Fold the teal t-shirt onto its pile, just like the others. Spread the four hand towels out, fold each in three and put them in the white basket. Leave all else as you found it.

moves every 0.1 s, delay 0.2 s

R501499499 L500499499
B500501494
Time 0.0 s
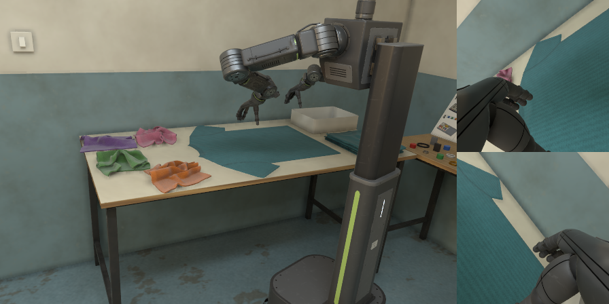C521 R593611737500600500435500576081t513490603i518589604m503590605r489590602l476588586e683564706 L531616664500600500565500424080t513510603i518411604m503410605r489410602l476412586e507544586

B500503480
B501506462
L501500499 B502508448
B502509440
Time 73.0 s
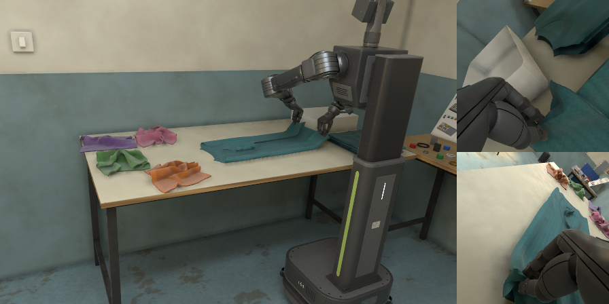C521 R633642715500600500412500453003t512527605i517542605m504543605r489539602l476540592e726604725 L606642765500600500412500453003t513472605i519457606m505457606r489461603l476460592e555580690

hold
hold
hold
hold
hold
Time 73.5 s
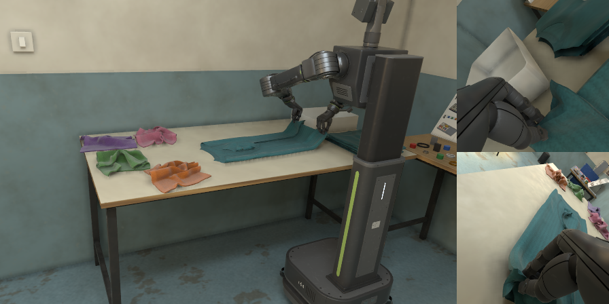C521 R632641714500600500412500453003t512527605i517542605m504543605r489539602l476540592e725604726 L605641764500600500411500453003t513472605i519457606m505457606r489461603l476460592e555580689

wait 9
R497491497 L497491497
R494482495501501499500e491498510 L494482496500500499500
R489471492501501498500e483492521 L489471495501500498500
R486465489502500496500e475486531 L484464493502500496500
R483461487502500495500e466481537 L481460492502500495500
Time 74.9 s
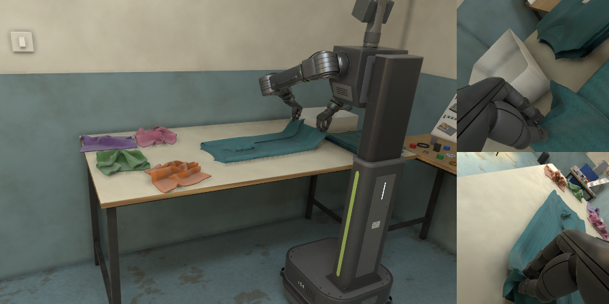C521 R631637713501600501411501454003t512527605i517542605m504543605r489539602l476540592e723604728 L603637764501600500411501453003t513472605i519457606m505457606r489461603l476460592e552578688

R481461486502500494500e459477540 L478460490503500494500
R479461485503500493500e451474540 L477461489503500493500
R479463485504500492500e445470538 L476463489504500492500
R480468486504500492500e448469532 L478468490503500492500
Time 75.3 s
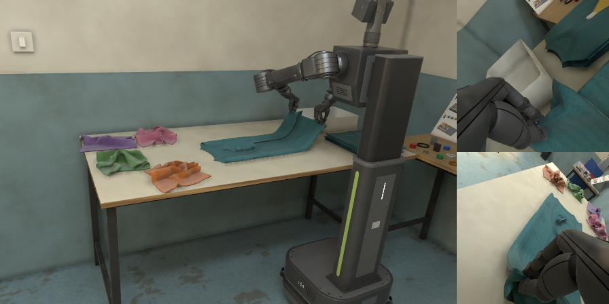C521 R625624710507600503412508454002t512527605i517542605m504543605r489539602l476540592e710597740 L597624761507600504412508453003t513472605i519456606m505457606r489461603l476460592e545574683

R484475488503500493500e456469525 L482475491503501493500
R490485492e472478516 L489485494502501495500
L495492496
hold
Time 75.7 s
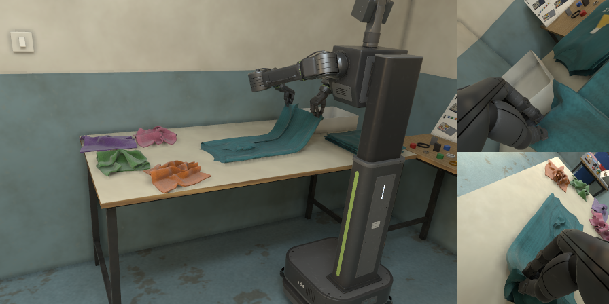C521 R619616706515599508413517455002t512527605i517542605m504543605r489539602l476540592e695588749 L591616758515599507413517454003t513472605i519456606m505457606r489461603l476460592e540572677

R501499499
hold
hold
hold
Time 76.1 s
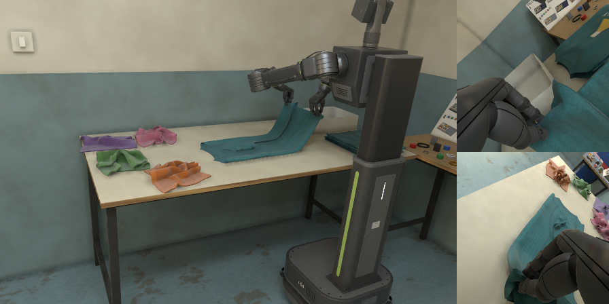C521 R619615706515599507413517454002t512527605i517542605m504543605r489539602l476540592e694587750 L590615758516598508413517455003t513472605i519456606m505457606r489461603l476460592e539572676

B500501500
B500507500
B499515500
B499525500
B499534500
